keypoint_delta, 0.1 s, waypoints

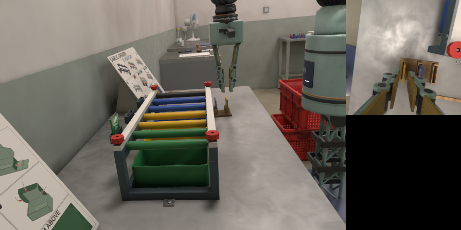R 190 254 1042, 0 100 0, -100 0 7, 19. Base. Camera 372, -3 32 95, 100 9 0

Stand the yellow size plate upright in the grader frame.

R501499500500500500500500500 B500500500
